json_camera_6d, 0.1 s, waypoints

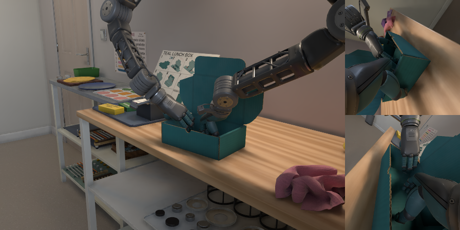R 127 95 1060, 12 94 31, -32 -26 91, 68, tips 10 7 124, 20 90 125, 4 89 125, -12 90 122. L 34 50 1174, 34 66 67, -75 -23 62, 24, tips 15 -31 123, 21 -72 125, 4 -68 125, -12 -67 122. Base. Camera 1250, 0 -96 -27
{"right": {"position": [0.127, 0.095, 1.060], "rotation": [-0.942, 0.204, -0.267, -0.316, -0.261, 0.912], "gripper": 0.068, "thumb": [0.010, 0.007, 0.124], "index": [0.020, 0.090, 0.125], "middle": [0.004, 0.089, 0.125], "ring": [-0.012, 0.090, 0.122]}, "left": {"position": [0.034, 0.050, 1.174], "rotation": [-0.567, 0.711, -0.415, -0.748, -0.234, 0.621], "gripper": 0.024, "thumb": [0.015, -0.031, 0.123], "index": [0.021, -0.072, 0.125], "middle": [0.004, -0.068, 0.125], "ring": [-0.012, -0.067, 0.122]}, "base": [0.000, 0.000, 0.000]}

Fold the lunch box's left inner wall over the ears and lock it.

{"right": {"position": [0.136, 0.111, 1.060], "rotation": [-0.940, 0.219, -0.261, -0.312, -0.249, 0.917], "gripper": 0.067, "thumb": [0.015, 0.006, 0.125], "index": [0.021, 0.088, 0.125], "middle": [0.004, 0.089, 0.125], "ring": [-0.012, 0.090, 0.122]}, "left": {"position": [0.033, 0.050, 1.177], "rotation": [-0.546, 0.741, -0.391, -0.749, -0.223, 0.623], "gripper": 0.006, "thumb": [0.017, -0.043, 0.120], "index": [0.020, -0.061, 0.123], "middle": [0.004, -0.061, 0.123], "ring": [-0.012, -0.065, 0.122]}, "base": [0.000, 0.000, 0.001]}
